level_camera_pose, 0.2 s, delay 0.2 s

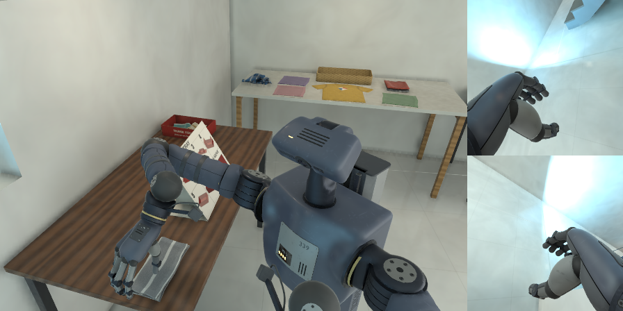R -218 619 505, -7 99 -12, -53 -14 -84, 70, tips 15 4 125, 21 89 126, 4 90 125, -13 90 122, -27 88 109. L -13 607 256, -12 99 -6, 89 14 43, 52, tips 15 -13 124, 21 -80 125, 4 -80 125, -13 -80 122, -28 -82 110. Base. Camera 1703, -1 50 87, 100 1 0
R445655376493599488447486416070t500500500i500500500m500500500r500500500l500500500 L497652314488599494589514543052t500500500i500500500m500500500r500500500l500500500 B500500500

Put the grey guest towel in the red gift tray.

R445655376493599488447486416071l499503499 Li500501500r500501500l500501500 B500500353
